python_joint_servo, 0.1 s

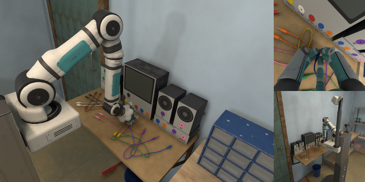R joints 12 49 135 -14 -48 107, 536 -57 96, 70 3 -71, -18 -96 -21, 14, tips 0 -16 147, 14 -5 147, 10 13 147, -4 12 145, -15 -7 147. Torso joints 894. Base. Camera -96 -623 853, 63 55 -55, 69 -72 7
arm.servo_j([0.213, 0.858, 2.348, -0.238, -0.839, 1.860])
arm.gripper.move(0.014)
arm.move_thumb(0.000, -0.016, 0.147)
arm.move_index(0.014, -0.005, 0.147)
arm.move_middle(0.010, 0.013, 0.147)
arm.move_ring(-0.004, 0.012, 0.145)
arm.move_little(-0.015, -0.007, 0.147)
torso.move(0.894)
base.move(0.000, 0.000, 0.000)

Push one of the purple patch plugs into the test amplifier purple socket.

arm.servo_j([0.090, 0.912, 2.250, -0.100, -0.805, 1.877])
arm.gripper.move(0.009)
arm.move_index(0.015, -0.005, 0.147)
arm.move_middle(0.009, 0.013, 0.146)
arm.move_ring(-0.007, -0.002, 0.139)
arm.move_little(-0.008, 0.006, 0.141)
